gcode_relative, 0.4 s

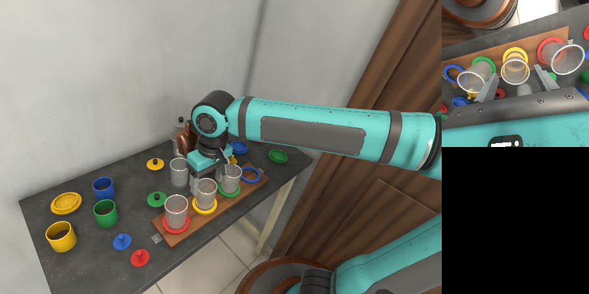R 408 245 109, 0 0 -100, -17 99 0, 74. Camera 32 492 613, 62 -46 -63, -51 -85 12

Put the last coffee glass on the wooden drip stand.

G91 G1 X51.2 Y10.9 Z16.7
